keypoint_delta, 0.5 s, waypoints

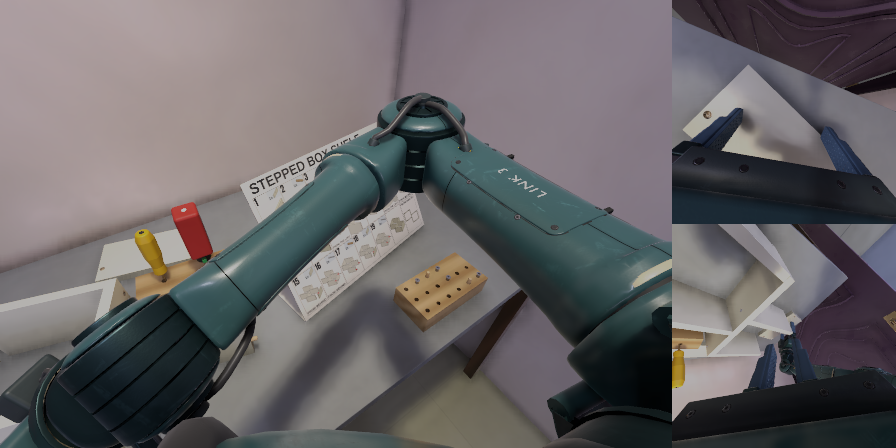R -259 322 76, -73 69 -2, -16 -20 -97, 23. L -688 545 120, -29 92 -26, -68 0 74, 109. Base. Head -22 42. Camera 578, 0 67 74, 100 0 0

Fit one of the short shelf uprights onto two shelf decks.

R499500500500501500500501500 L527505438503503507513505504 B500500500
